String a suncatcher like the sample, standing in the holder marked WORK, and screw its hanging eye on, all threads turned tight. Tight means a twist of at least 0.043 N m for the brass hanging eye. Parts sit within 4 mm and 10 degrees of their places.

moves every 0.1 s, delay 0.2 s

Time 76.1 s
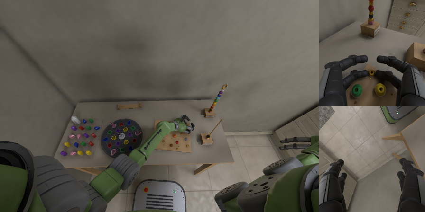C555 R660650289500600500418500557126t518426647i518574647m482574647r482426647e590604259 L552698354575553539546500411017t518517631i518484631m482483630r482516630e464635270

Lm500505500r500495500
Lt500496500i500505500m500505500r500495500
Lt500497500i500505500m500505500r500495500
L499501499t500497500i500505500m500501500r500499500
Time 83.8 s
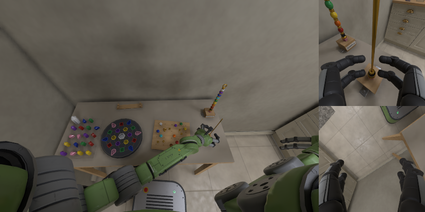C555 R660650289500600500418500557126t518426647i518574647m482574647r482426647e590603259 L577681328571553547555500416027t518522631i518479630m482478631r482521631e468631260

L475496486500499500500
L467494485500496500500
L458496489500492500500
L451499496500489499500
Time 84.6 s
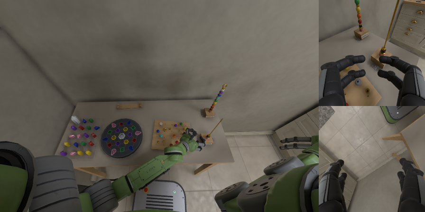C555 R660649289500600500418500557126t518426647i518574647m482574647r482426647e591603260 L549679323561553559569500428027t518522631i518479630m482478631r482521631e444631245

L466512503500488500500
L482517502
L493515500
hold
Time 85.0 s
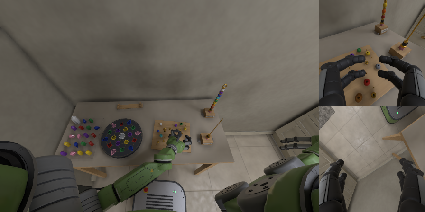C555 R660649289500600500418500557126t518426647i518574647m482574647r482426647e591603260 L532684325549553569582500442027t518522631i518479630m482478631r482521631e438632241

hold
hold
L499500499
hold
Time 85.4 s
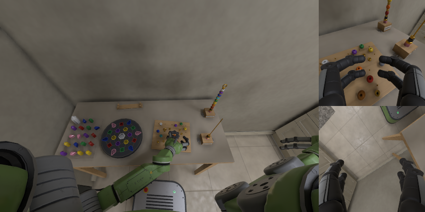C555 R660650289500600500418500557126t518426647i518574647m482574647r482426647e591603260 L531686325549553569582500443027t518522631i518479630m482478631r482521631e438633241

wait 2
L498508500e503498501
L496516500
L496519499
L497519499
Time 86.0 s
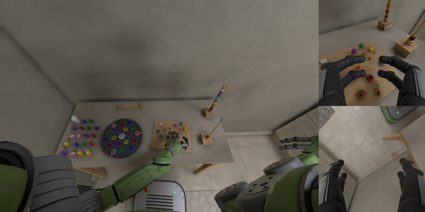C555 R660650289500600500418500557126t518426647i518574647m482574647r482426647e590604260 L530690325548553569582500443027t518522631i518479630m482478631r482521631e438633241

L498515499
L498510499
hold
hold
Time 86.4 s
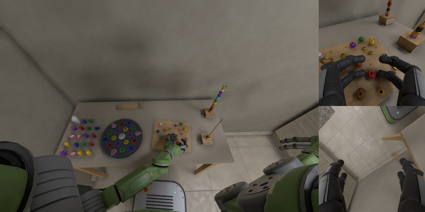C555 R660650289500600500418500557126t518426647i518574647m482574647r482426647e590604260 L529698325549553569582500443027t518522631i518479630m482478631r482521631e439636242

hold
Lt500494500i500505500m500505500r500495500
hold
Lm500505500r500495500
Lt500500499i500502499m500502499r500498499
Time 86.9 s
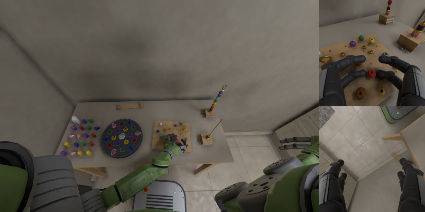C555 R660650289500600500418500557126t518426647i518574647m482574647r482426647e590604260 L529698325549553569582500443020t518518631i518481630m482481631r482518631e439636242

Lt500499498i500504498m500504497r500495497
Lt500497497i500506496m500507495r500492495
Li500506497m500507496
Lt500496499i500505498m500508497r500492497
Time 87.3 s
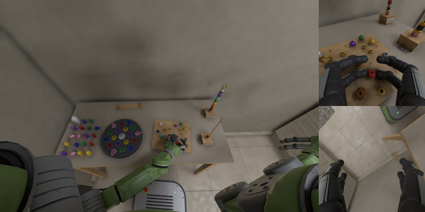C555 R660650289500600500418500557126t518426647i518574647m482574647r482426647e590604260 L529698325549553569582500443014t518516629i518486629m482483630r482516630e439636242

hold
Lt500499500r500493498
Lt500503503i500494504m500501501r500501502
Li500494504
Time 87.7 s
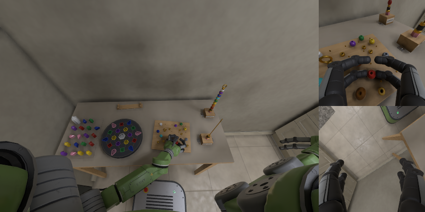C555 R660650289500600500418500557126t518426647i518574647m482574647r482426647e590604260 L529698325549553569582500443006t518512628i518490627m482483630r482515629e439636242

Lt500503502
Lm500503500
Lr500499500
L499492500
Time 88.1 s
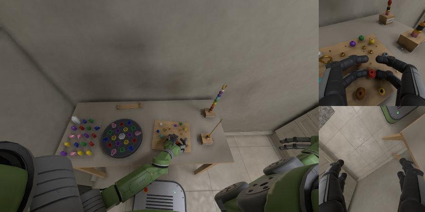C555 R660650289500600500418500557126t518426647i518574647m482574647r482426647e590604260 L529698325549553569582500443014t518515630i518485630m482483631r482517631e439636242

L499483500m500503499r500498499
L502471499
L505463499r500497499
L512456499501503500500m500503498r500497499
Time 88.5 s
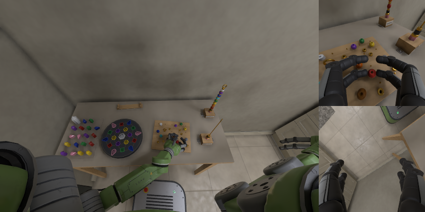C555 R660650289500600500418500557126t518426647i518574647m482574647r482426647e590604259 L529693325548553569582500443015t518515630i518485631m482483632r482517632e438635241

L519454499501506500500
L524454499500508500500m500504498
L526455499500508500500r500497498
L527455499500508500500m500504498r500496498
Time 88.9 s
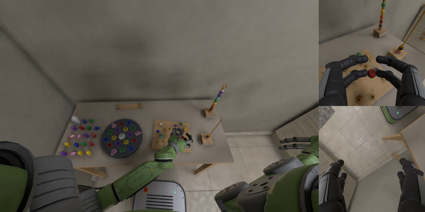C555 R660650289500600500418500557126t518426647i518574647m482574647r482426647e591604260 L538672325554553566577500437015t518515630i518485631m482484631r482517631e439628242

L527455498500508500500
L527455498500508499500
L527455499500508499500
L526455499500508500500
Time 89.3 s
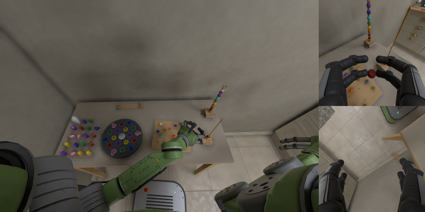C555 R660650289500600500418500557126t518426647i518574647m482574647r482426647e590604260 L550652324561553559569500428015t518515630i518485631m482484631r482517631e446624247

L526455499500508500500m500504497r500496498
L526456498500508500500r500495498
L526458498500507500500
L524470501500506500500
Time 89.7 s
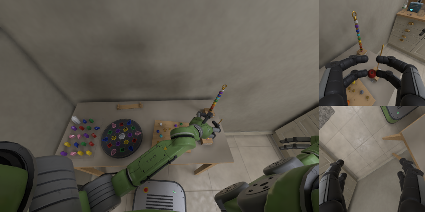C555 R660650289500600500418500557126t518426647i518574647m482574647r482426647e590604260 L562633323568553552560501420015t518515630i518485631m482484630r482516631e456619252

L521484503500505500500
L513497504m500505498
L506505503
L502506501
